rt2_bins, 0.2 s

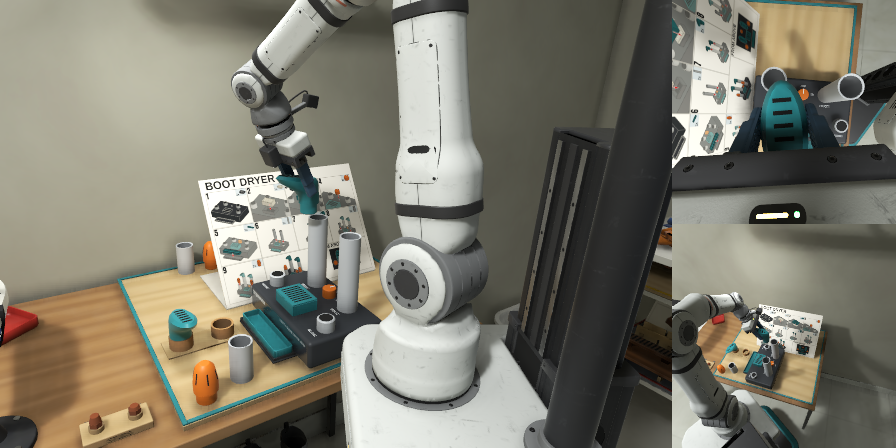R 242 -347 312, -34 -27 -90, -63 77 1, 46. Base. Camera 228 565 574, -6 -94 -35, -100 5 3

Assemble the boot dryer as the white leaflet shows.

0 119 109 124 127 127 107 175 128 128 128
